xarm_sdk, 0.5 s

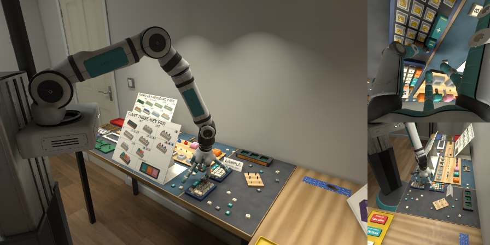R 597 76 48, 0 18 -98, -5 98 18, 52, tips 0 -34 147, 112 -36 130, 20 28 147, -20 28 147, -112 -36 129. Base. Camera 254 -788 644, 27 90 -34, 96 -29 -2
arm.set_servo_cartesian([597.4, 75.6, 47.6, 169.4, 0.2, -177.4])
arm.set_gripper_position(278)
arm.move_thumb(0.0, -33.7, 147.4)
arm.move_index(111.7, -36.0, 130.3)
arm.move_middle(19.9, 27.5, 146.7)
arm.move_ring(-19.6, 27.6, 146.8)
arm.move_little(-112.1, -36.3, 128.9)
base.move(0.0, 0.0, 0.0)

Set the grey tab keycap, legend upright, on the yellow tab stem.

arm.set_servo_cartesian([605.7, 79.8, 78.1, 168.5, -0.1, -177.4])
arm.set_gripper_position(300)
arm.move_thumb(0.0, -36.7, 147.3)
arm.move_index(113.6, -36.6, 129.0)
arm.move_middle(19.6, 27.1, 146.9)
arm.move_ring(-19.7, 28.0, 146.9)
arm.move_little(-112.4, -36.3, 128.6)
base.move(0.1, -0.1, -0.1)
